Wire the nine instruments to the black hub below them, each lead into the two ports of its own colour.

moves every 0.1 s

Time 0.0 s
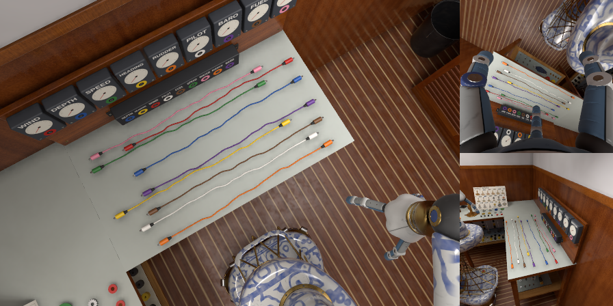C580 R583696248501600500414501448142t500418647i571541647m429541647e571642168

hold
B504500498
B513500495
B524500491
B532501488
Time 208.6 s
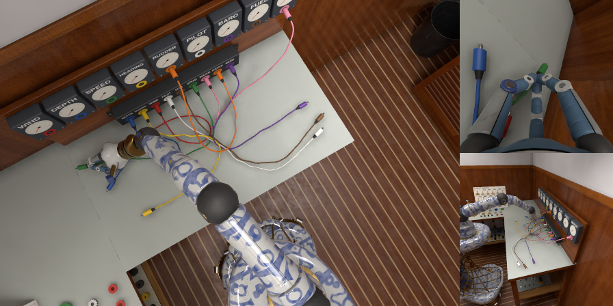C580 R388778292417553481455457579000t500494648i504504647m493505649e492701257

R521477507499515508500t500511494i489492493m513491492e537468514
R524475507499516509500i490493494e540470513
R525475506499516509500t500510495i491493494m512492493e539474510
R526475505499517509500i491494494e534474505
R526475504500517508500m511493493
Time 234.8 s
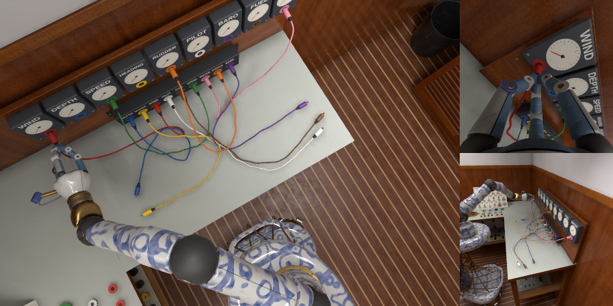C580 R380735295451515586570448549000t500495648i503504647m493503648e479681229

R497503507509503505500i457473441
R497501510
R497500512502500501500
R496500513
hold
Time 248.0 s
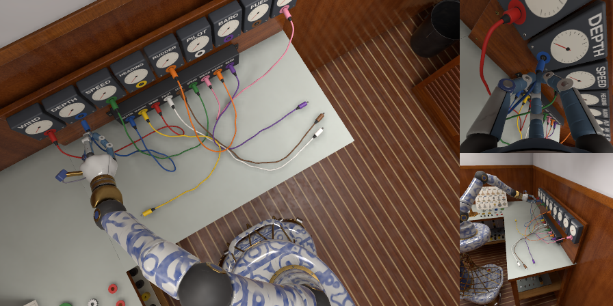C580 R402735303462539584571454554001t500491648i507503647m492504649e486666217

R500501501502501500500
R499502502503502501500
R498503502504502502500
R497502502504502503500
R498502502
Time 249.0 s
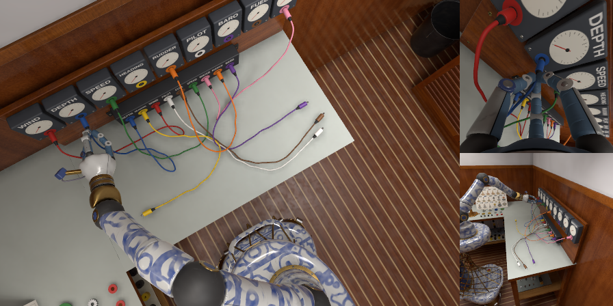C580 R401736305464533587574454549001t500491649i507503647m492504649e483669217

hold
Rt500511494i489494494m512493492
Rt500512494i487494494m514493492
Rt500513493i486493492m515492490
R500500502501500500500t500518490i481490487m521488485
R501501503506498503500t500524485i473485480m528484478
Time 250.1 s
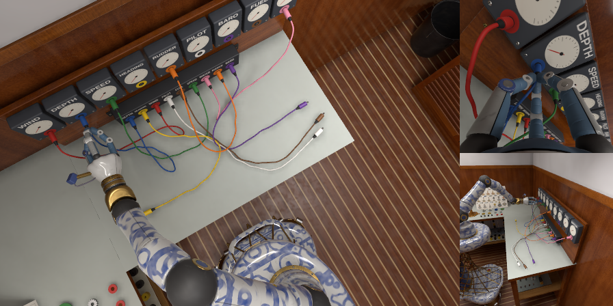C580 R400736307452509587575453546000t500492648i507504647m492504648e479674218

R497501510i469482474
R497500509t500528481i468482473m533481470
R497500509t500529480i467481471m534480469
hold
Rt500525484i471483477m530482475
Rt500521487i475486482m526485480
R498500508t500517490i480489487m521488485
R499500506t500513493i485492492m516491490
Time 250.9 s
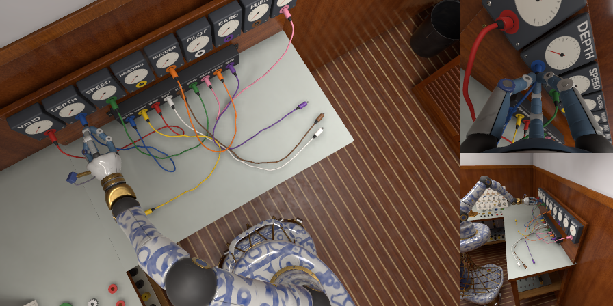C580 R400737308452509587575453546000t500492648i507503647m492504648e478675219

R500500504t500509496i490495496m511494494
R502500502
R502500500t500510495i489495495m512494493
R502500500t500506496i493497496m508496495
Rt500499497i501502498m499500497
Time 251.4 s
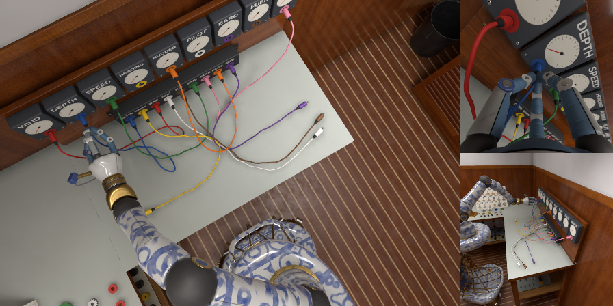C580 R400737307452509587575453546001t500490648i508503647m494505648e479674218

Rt500494498i506505499m493503498
Rt500494499i506506500m492503499
Rt500494500i506505501m493503500
Rt500498500i503502501m497502501
R500499500m499501501
hold
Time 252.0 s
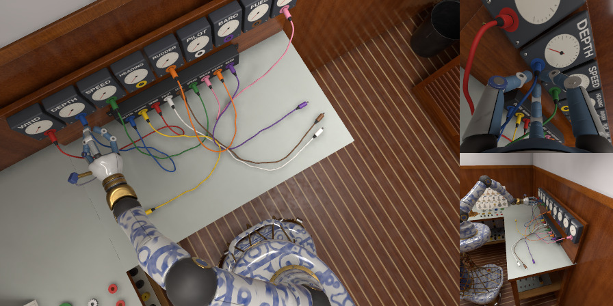C580 R400737307452509587575453546017t500484646i514508647m486508647e479674218

R501497498
R503495495i499499500
R507492490500499500500
R512493488500498499500
R517499488499494499500
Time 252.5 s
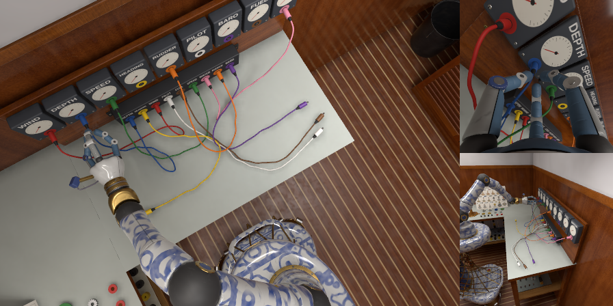C580 R403734304451509587574453547016t500484646i513508647m486508647e481670216

R521509490497491498500
R524520491496487497500
R526528491496484496500
R526531488495482496500
R525530484495481495500
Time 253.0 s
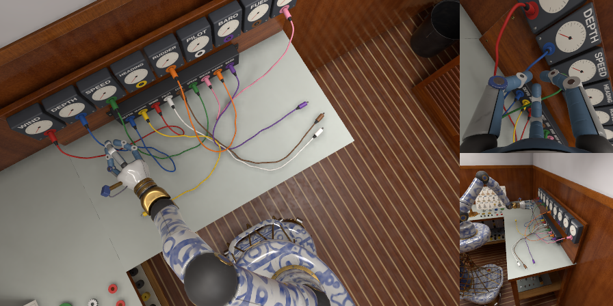C580 R415744298433517572559453566016t500484646i513508647m486508647e489665222

R523527481496481495500
R522525481496481495500
R520523481496481494500
R518521481496481494500
R517519481497481494500e509502515
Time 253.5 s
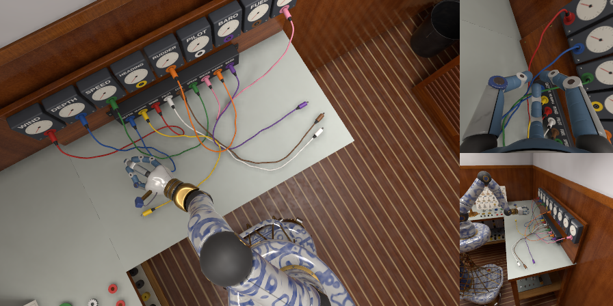C580 R425757287415528545529453584016t500484646i513508647m486508647e496664232

R516519482497481494500e507504514
R515518483498481494500
R515517484499481494500
R515516485499480493500
R514516485499480493500
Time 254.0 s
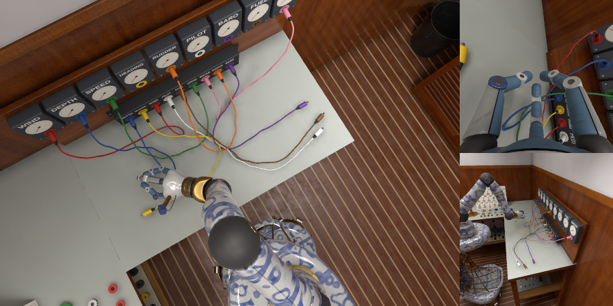C580 R432766277409539515495455589016t500484646i513508647m486508647e500666238

R513515486500481493500
R513515486500481494500
R513515486501481494500
R512514487501481494500e495509505
R511513486501481494500
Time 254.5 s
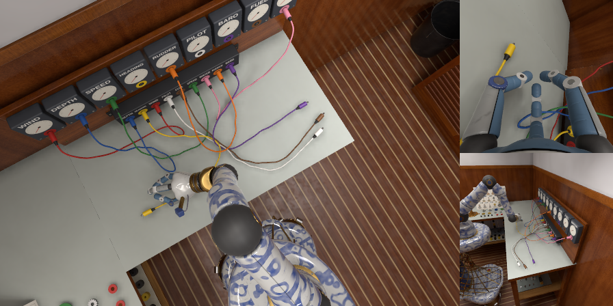C580 R439774268414549485462456581016t500484646i513508647m486508647e500670243

R511514486502482493500
R510512488502484494500
R509511489502486495500
R506508492501489497500
R504504495501493498500
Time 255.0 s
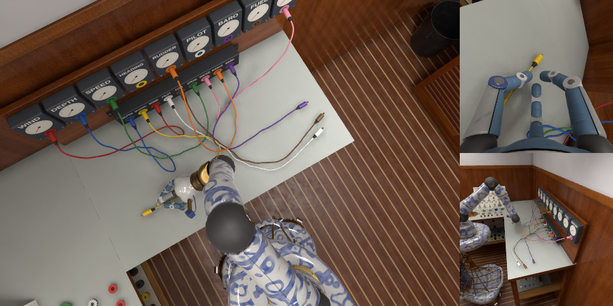C580 R444781262426557465437459566016t500484646i513508647m486508647e497673244

R502502498500496499500
hold
hold
hold
R492503496500501500500
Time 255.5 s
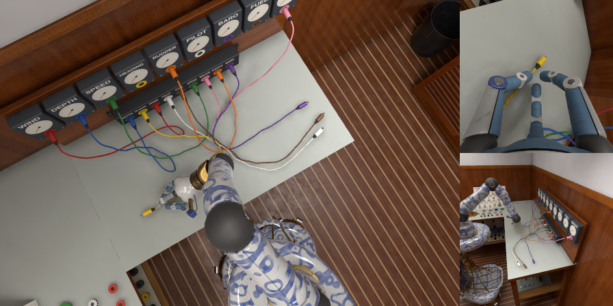C580 R445781261427557462435459564016t500484646i513508647m486508647e497674245

R485507493
R481511491501501500500
R483513492
R489512494
R496509497
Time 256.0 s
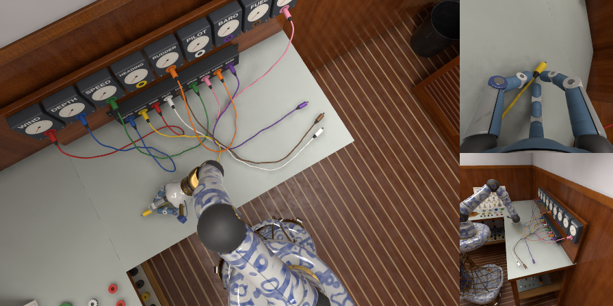C580 R437787257427558464435459564016t500484646i513508647m486508647e493678244

hold
Rm500499500
R500502501t500498501
Rt500503501i496498500m504496500
hold
Rt500503501i495497500m504496500
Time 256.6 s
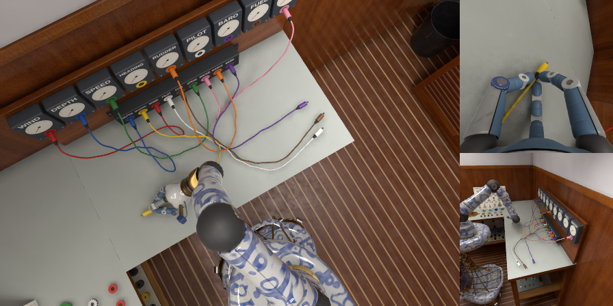C580 R437788257427558464436459565008t500489646i511506647m490507647e492678244

Rt500503501i495497500m504496500
Rt500504501i495497500m505496500
Rt500504500i495497499m505496499
Rt500506500i495497500m507495499
Rt500502499i494497499m503497498
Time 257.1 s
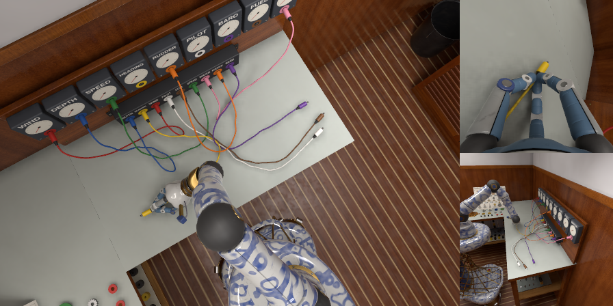C580 R437788257427558464436459565001t500492648i506504648m492506649e493678244

Ri494496499
Rt500509495i490494493m512491492
R500499500m513491493
R500496500
R500490500
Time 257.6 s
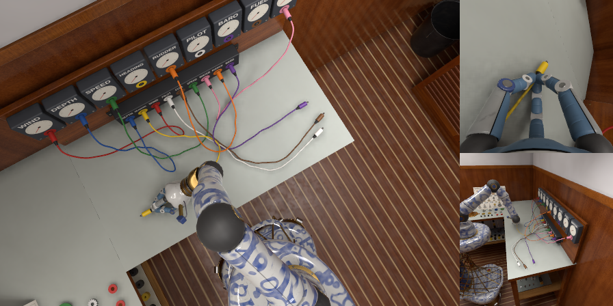C580 R437787257427558464436459565000t500492648i504502647m493505649e493678244

R500484500
R500485500
hold
R500498500
hold
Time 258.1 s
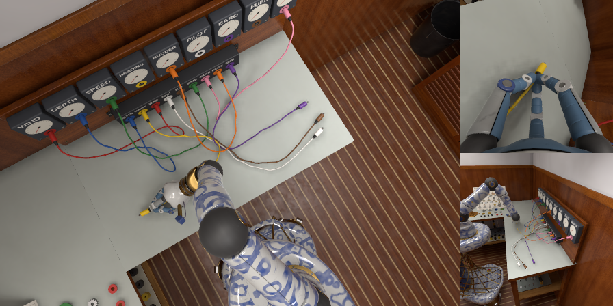C580 R437782257427558464436459564000t500492648i503502646m493505649e494674242

hold
R501495503499502501500
R502489506499505503500
R504480510498509505500
R505471514497512506500
R507464518497515508500
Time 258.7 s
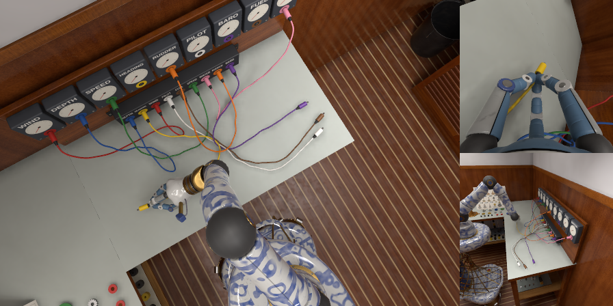C580 R438774261420552471446457573000t500492648i503502646m493505649e499670242

R507460521498517509500e519478490
R507458522498518509500
R506457522498518508500
R507457522499518508500
R507456522500518508500
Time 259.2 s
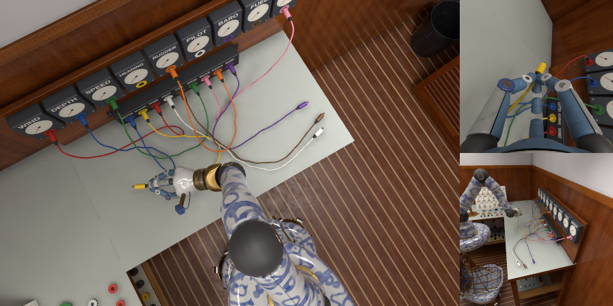C580 R441752273408539497478454586000t500492648i503502646m493505649e510657235

R507455523501519507500
R507455523501519505500
R508456524500520504500
R509458526500520503500
R512466530500520502500
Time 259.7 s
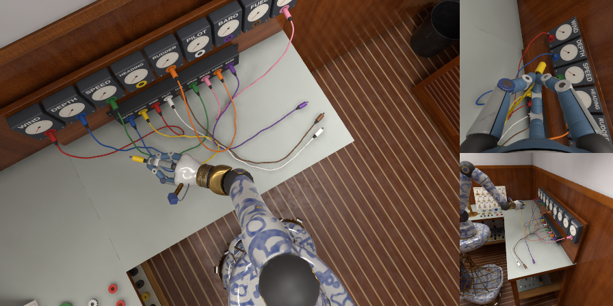C580 R446729287410531529512453587000t500492648i503502646m493505649e522646221

R515475534500520500500
R517488539500520499500
R515499541499520498500
R506509542498520497500
R495516539498520496500e472510509
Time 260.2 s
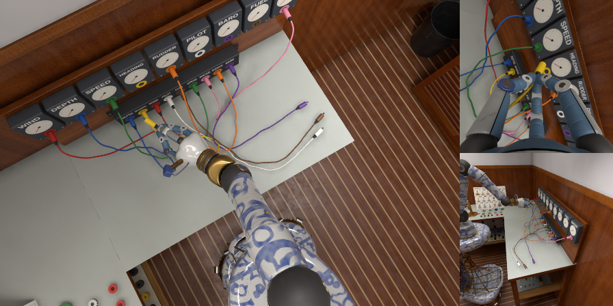C580 R453724308426533558541454579000t500492648i503502646m493505649e523645218

R485521536497520496500
R480522532496520496500
R480518528496519496500
R483512522496516496500
R488506515497511497500
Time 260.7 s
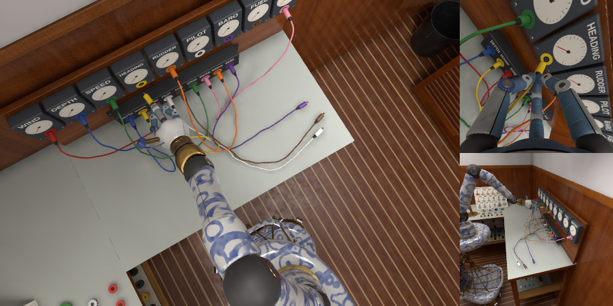C580 R445733324450543575561456565000t500492648i503502646m493505649e505653221

R493503509499507498500
R497501504500504499500
hold
Rt500509496i493496496m511493493
hold
